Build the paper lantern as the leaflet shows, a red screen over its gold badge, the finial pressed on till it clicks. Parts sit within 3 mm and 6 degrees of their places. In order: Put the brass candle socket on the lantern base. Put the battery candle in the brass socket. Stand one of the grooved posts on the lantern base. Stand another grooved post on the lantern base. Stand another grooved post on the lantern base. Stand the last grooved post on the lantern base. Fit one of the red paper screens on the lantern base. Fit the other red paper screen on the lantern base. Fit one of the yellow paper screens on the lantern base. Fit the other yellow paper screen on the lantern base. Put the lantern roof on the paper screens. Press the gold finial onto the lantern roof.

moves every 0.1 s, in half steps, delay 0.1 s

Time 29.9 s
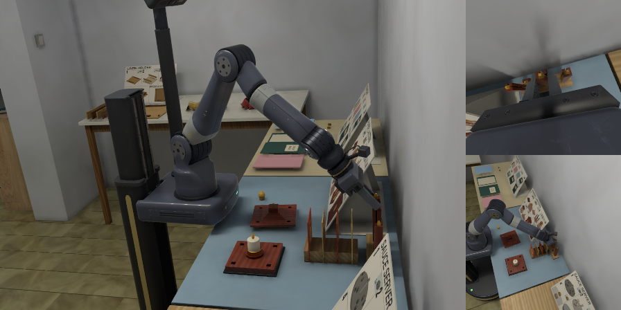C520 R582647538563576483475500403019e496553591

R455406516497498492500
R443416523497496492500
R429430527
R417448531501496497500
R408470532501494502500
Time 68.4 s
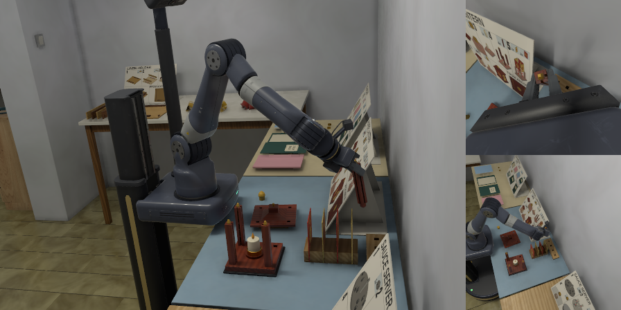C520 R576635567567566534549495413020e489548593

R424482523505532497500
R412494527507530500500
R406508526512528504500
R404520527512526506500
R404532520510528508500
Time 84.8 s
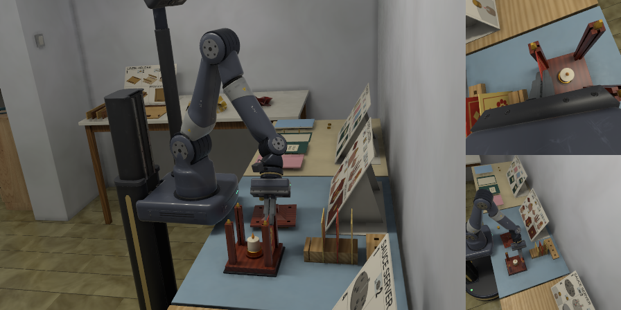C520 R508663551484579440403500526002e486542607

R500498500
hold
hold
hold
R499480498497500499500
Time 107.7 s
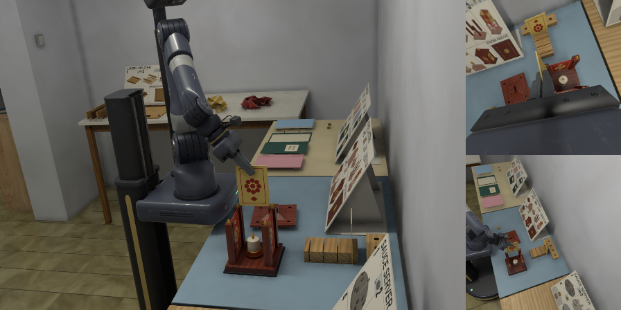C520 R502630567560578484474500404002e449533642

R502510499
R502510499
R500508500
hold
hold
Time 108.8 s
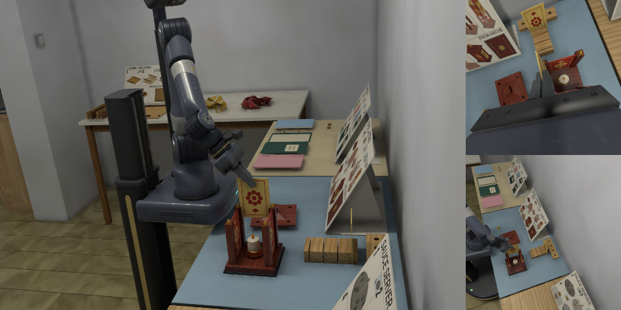C520 R502641567560579484474501404002e451532633

R502568499
R502560499
R499554498
R499544498
R500532500498500501500
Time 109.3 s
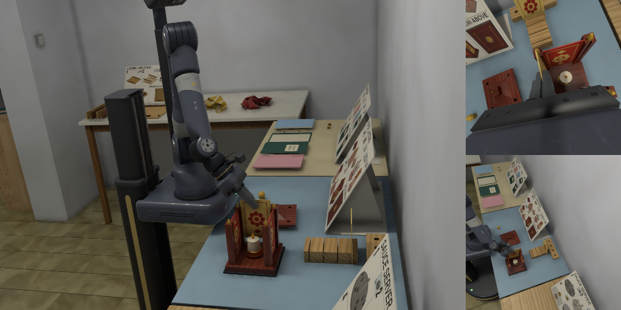C520 R502658567560579484474501404002e457534611

R500522500
R500518500
hold
hold
R500500500
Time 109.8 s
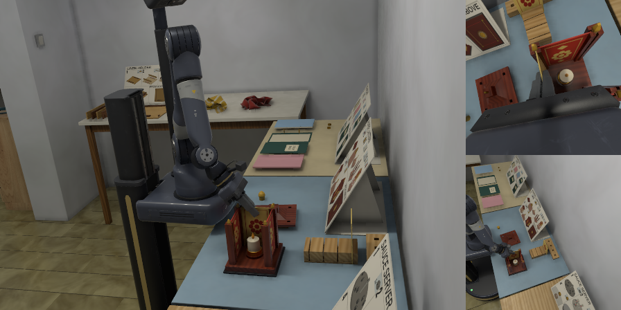C520 R502663567559579484473500404002e460536603

hold
hold
R500498500500500500514
hold
hold
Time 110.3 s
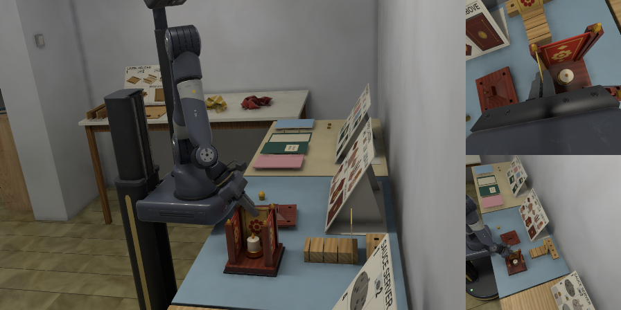C520 R502663567559579484473500404008e460536603

R500500500
hold
hold
hold
R500488500
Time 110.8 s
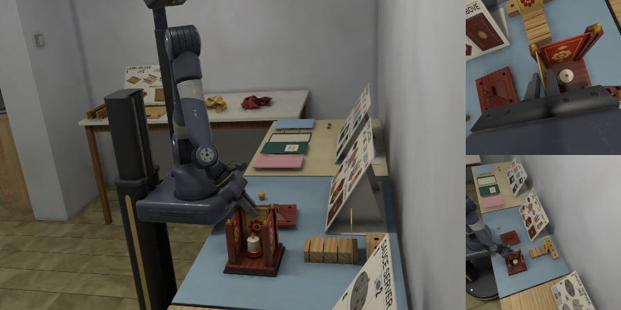C520 R502663567559579484474500404016e460536603

R500474500500500500503
R501456502
R503444501500502500500
R515444490501512497500
R532454480498526494500
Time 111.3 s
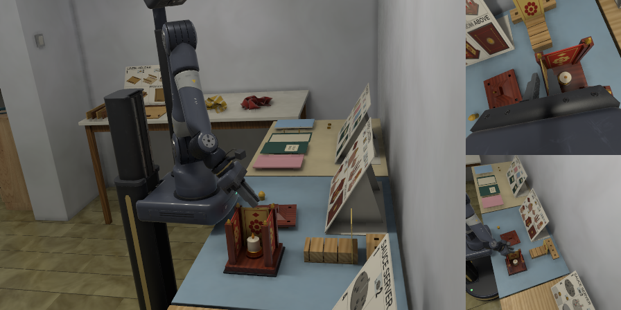C520 R502652567559579482472500404019e456533615

R543468475497534492500
R551476475497536492500
R557486473499538496500
R559494474501538497500
R561502475502536499500
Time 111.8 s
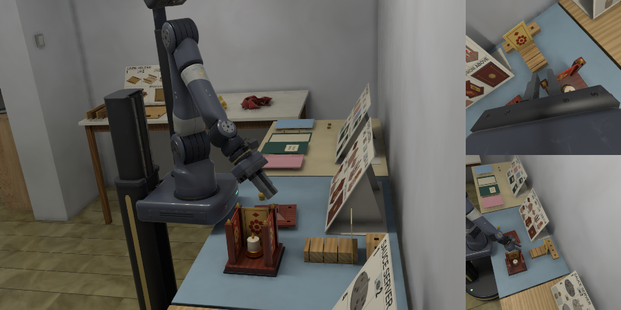C520 R516646560553576462442500419019e456532623

R560506478502536499500
R561506482500538500500
R560506485501538502500
R557508487503536501500
R555510489503536501500
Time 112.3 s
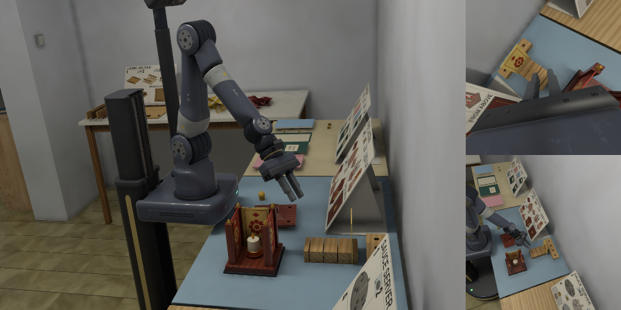C520 R532648555537577447417501444019e469535616

R556508490500538500500
R555506491500538500500
R556508493500538500500
R554508494500536500500
R553508495500536500500
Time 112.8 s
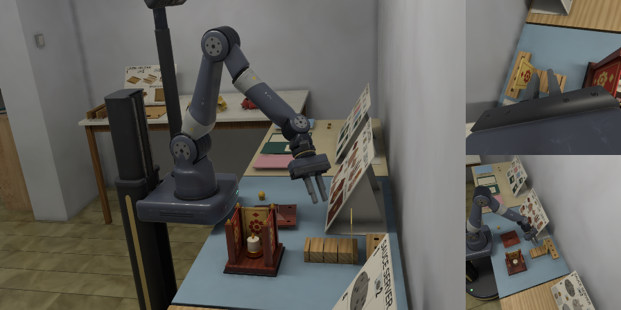C520 R548650552515577438403500477019e487541612

R552510498500538500500
R553512500502536499500
R550512499502536499500
R544512501502534499500
R538512503500528500500
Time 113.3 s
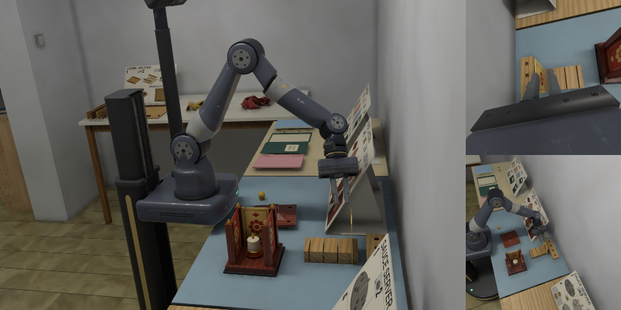C520 R562654552493578437401500512019e505551610

R527510503500520500500
R516508501500512500500
R506502501500506500500
hold
hold
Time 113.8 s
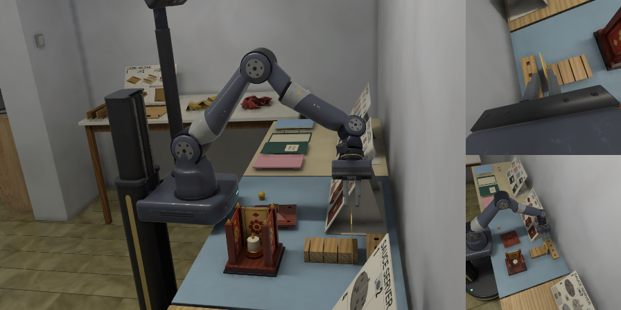C520 R568656553483578439403499526019e513559609

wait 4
R497498499
hold
hold
R494504487502498499500
R491514477
R489532474500498500500
R492544478
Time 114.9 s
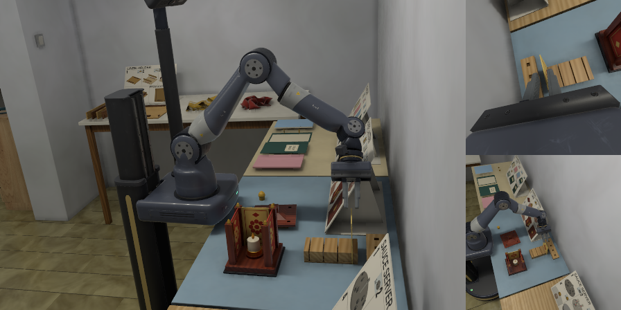C520 R567657550484578439403500525019e513559608

R494542487499498498500
R497534495
R498526501
R498520501
R500510500
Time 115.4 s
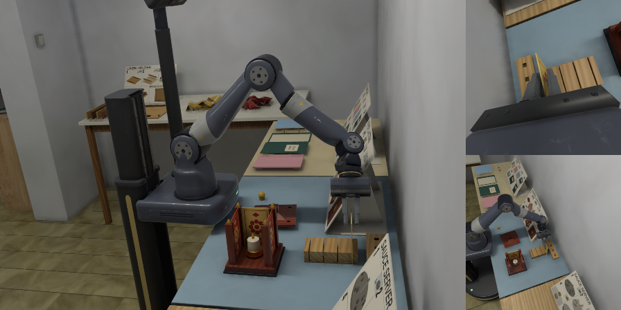C520 R566668547485578439403500524019e517564605

hold
R497498499
hold
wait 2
R498498501500500500482
hold
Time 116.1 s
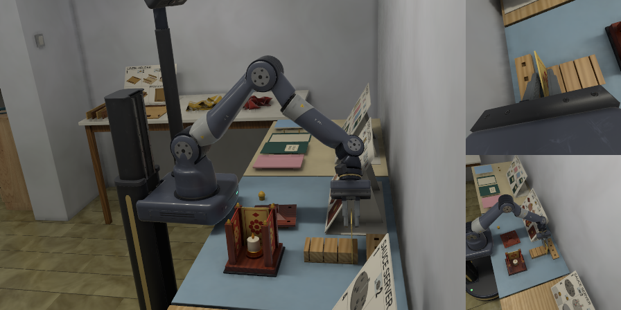C520 R566669547486578439403500524019e517565604

hold
hold
hold
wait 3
R497480499
R496458498
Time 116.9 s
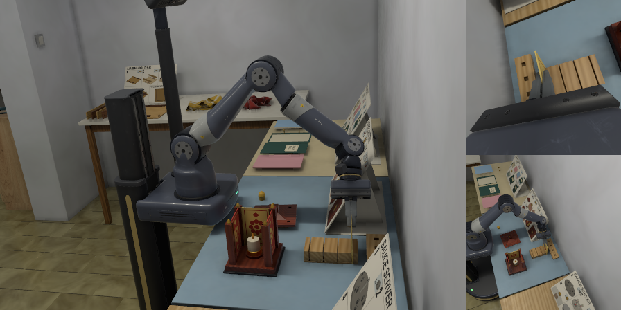C520 R566669547485578439403500523002e517565605

R487440492498492501500
R478436486496482501500
R468446481494474502500
R461460478494468502500
R456466475493464500500
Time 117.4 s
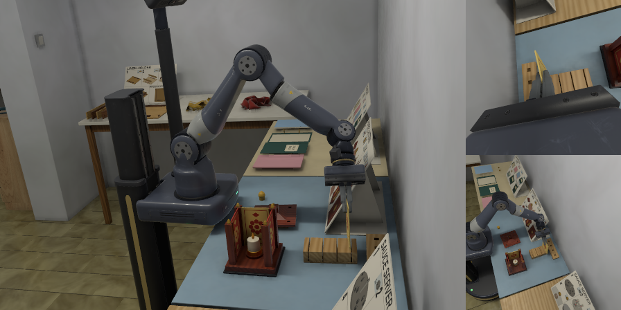C520 R562655544493576436401500511002e508555606

R451466475492464498500
R450466476493466497500
R449464475493466497500
R446462474492464498500
R444462475491464497500
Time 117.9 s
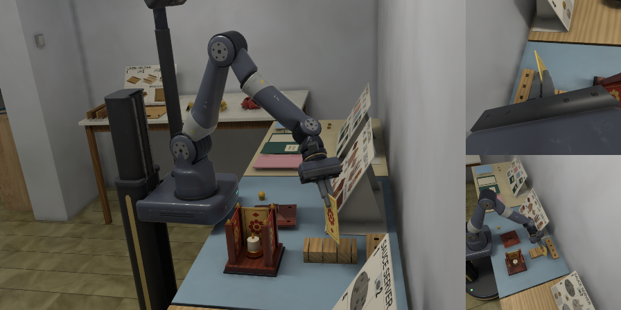C520 R549646537516572432402501478002e489543607

R442460479492466496500
R443458481492466496500
R441456482492466498500
R440454483492466498500
R437450485492464498500
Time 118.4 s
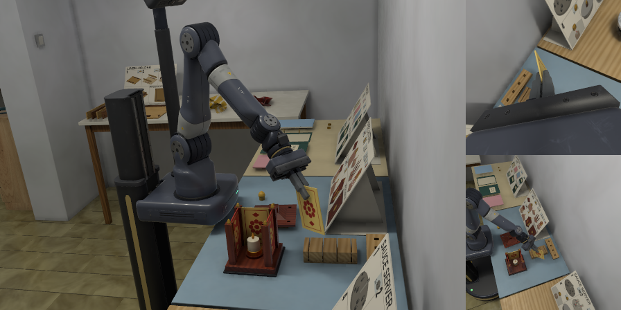C520 R534635532541566437416501446002e469536611

R434450489494464502500
R429454496496464505500
R426462505498466508500
R425472515502466511500
R428486526506466513500
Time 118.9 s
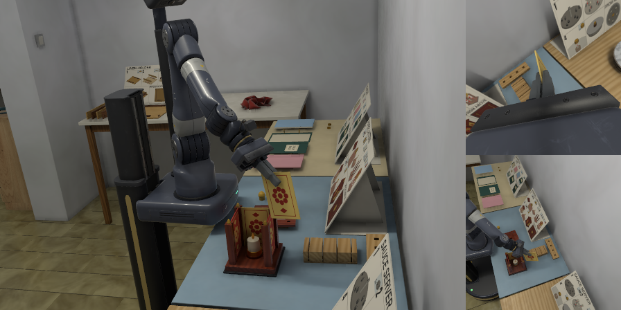C520 R515623530559564451438497421002e456533620

R433500534510468515500
R440510536510470515500
R452518536509472513500
R463522531511476512500
R479522522508482509500
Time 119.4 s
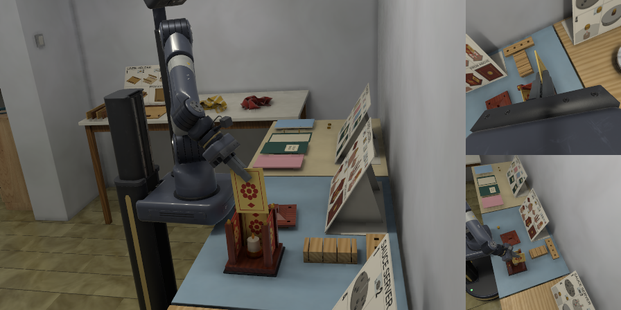C520 R498623539562574474464497407002e453532624

R487520514505490504500
R495512506501496502500
R498504501500498500500
hold
hold
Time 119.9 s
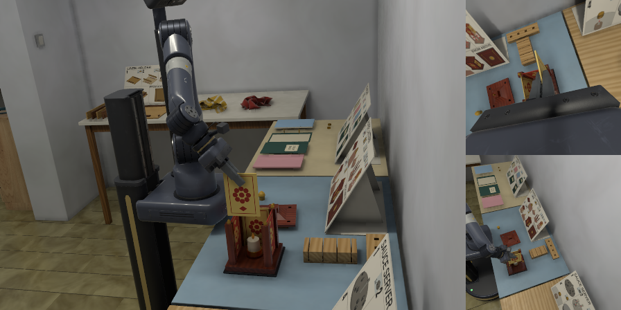C520 R494627542561577483473500404002e453532621

hold
R503500501
R503502501
R503502501
hold
hold
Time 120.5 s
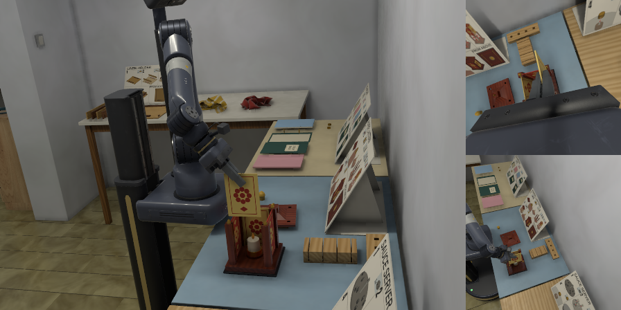C520 R495627542561577483473500404002e453533621

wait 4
R502500499
R504504499
R504506499
R502508499
R500510500
R500510500
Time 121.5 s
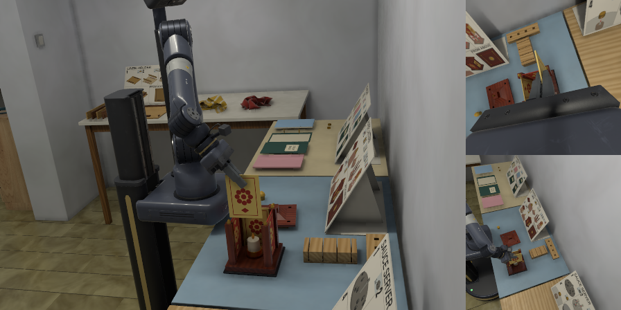C520 R495628542561577483473500404002e453533620

R500508500
R500508500
R500510500
R500510500
R500508500
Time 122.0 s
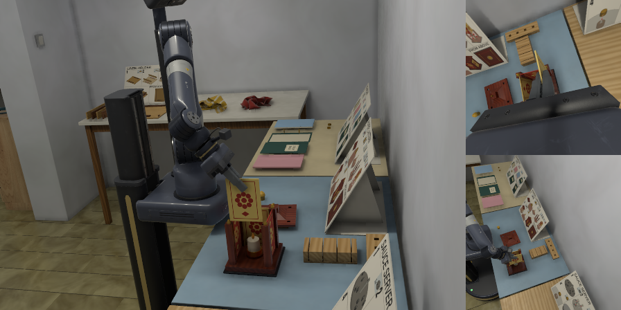C520 R495631542561577483473500404002e453533618

R500508500
R500508500
R500508500
R500508500
hold
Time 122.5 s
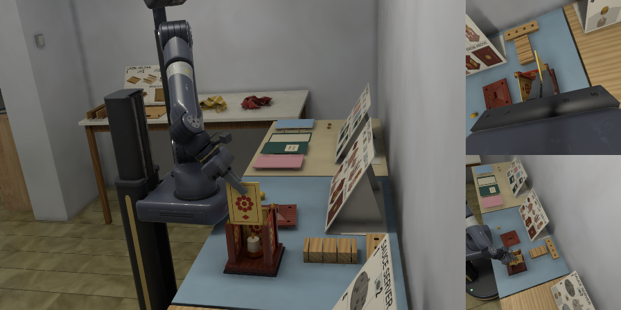C520 R495633542561577483473500404002e453533616

hold
hold
hold
R501516502
R501536502
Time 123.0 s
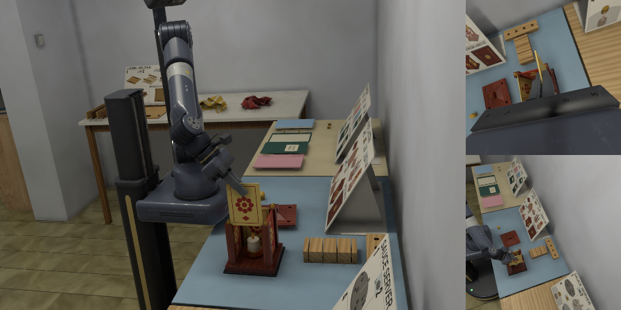C520 R495634542561577483473500404002e453533615

R502552499
R501562497
R500566500
R500568500
R500562500
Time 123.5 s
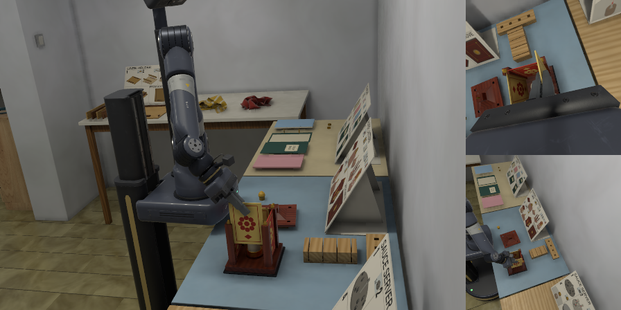C520 R496650542561577483473500404002e455536603

R501554502
R500540500
R500532500
R500524500
R499518503
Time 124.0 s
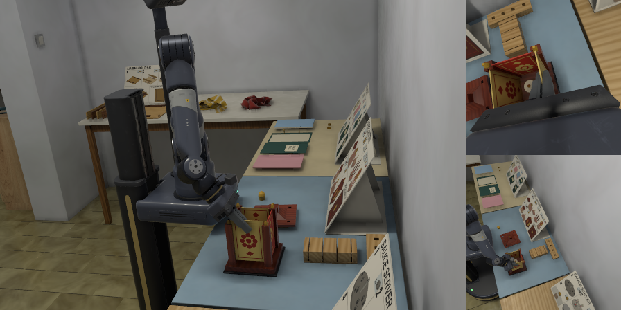C520 R496663542561578483473500404002e456541590

R499508503
hold
R500500500
hold
hold
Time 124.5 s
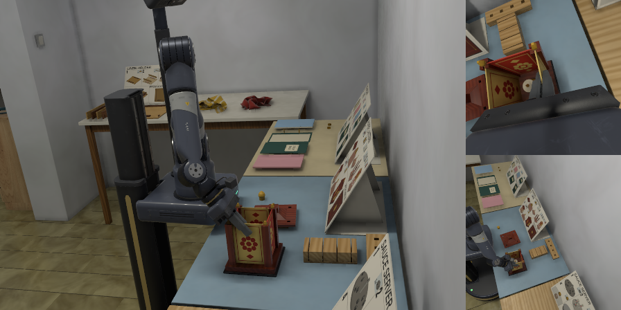C520 R496664542561578483473500404002e456542588

R500498500500500500514
hold
hold
hold
hold
hold
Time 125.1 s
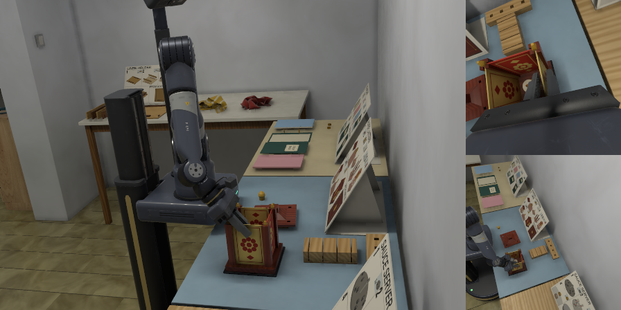C520 R496664542561578483473500404016e456542588

hold
R501480502500500500535
R501458504
R504440509500506500500
R509436516501516502500
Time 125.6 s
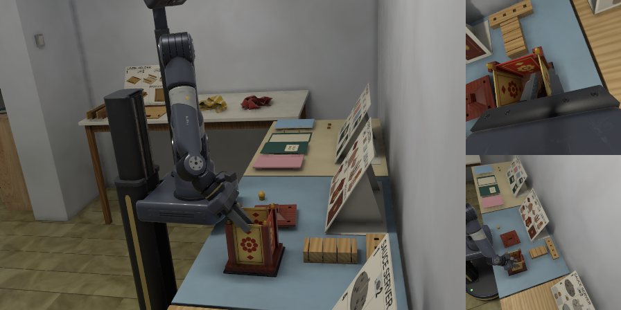C520 R496658543561578483473500404029e456540592

R517450527501526502500
R523468537500532500500
R527480547500536500500
R529484553500536500500
R530490557499536498500
